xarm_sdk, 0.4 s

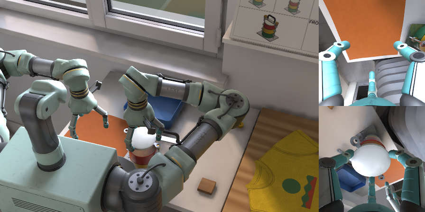R 345 -94 172, 0 0 -100, -27 96 0, 88, tips 0 -54 146, 44 26 146, -44 25 147. L 381 122 129, 0 0 -100, 27 -96 0, 112, tips 0 64 147, 56 -32 147, -55 -32 147. Base. Camera -486 -473 1205, 67 25 -70, 31 -95 -4
right.set_servo_cartesian([344.7, -93.9, 172.2, 179.9, 0.1, -164.6])
right.set_gripper_position(527)
right.move_thumb(0.0, -54.0, 146.4)
right.move_index(44.1, 25.8, 146.5)
right.move_middle(-44.3, 25.4, 146.6)
left.set_servo_cartesian([381.0, 122.1, 129.5, 179.9, 0.2, 15.8])
left.set_gripper_position(670)
left.move_thumb(0.0, 64.0, 146.7)
left.move_index(55.7, -32.1, 147.0)
left.move_middle(-55.4, -31.5, 147.0)
base.move(0.0, 0.0, 0.0)

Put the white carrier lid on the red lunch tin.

right.set_servo_cartesian([344.5, -95.3, 171.1, 179.9, 0.1, -164.6])
right.set_gripper_position(439)
right.move_thumb(0.0, -31.6, 143.4)
right.move_index(16.2, 9.1, 139.6)
right.move_middle(-16.3, 9.3, 139.7)
left.set_servo_cartesian([380.8, 121.9, 129.5, 179.9, 0.2, 15.8])
left.set_gripper_position(672)
left.move_thumb(0.0, 64.1, 146.7)
left.move_index(56.0, -31.7, 146.9)
left.move_middle(-55.7, -31.6, 147.0)
base.move(0.1, 0.0, 0.0)
